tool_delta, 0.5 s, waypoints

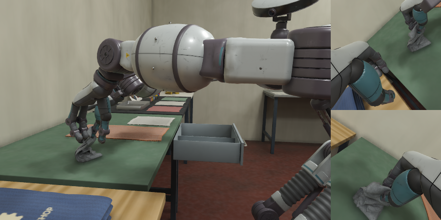R -287 249 1012, -20 98 4, -96 -21 19, 1, tips 20 44 154, 29 65 155, 6 67 156. L -210 198 773, 0 100 1, 89 1 -45, 48, tips 21 -24 153, 30 -92 155, 6 -93 154. Base. Camera 1149, 0 16 99, 100 -1 0

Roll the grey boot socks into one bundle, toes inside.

R507457530483493521499t506537484i500475488m501486492 L500500501500500500499t500500500i499500500 B500500500
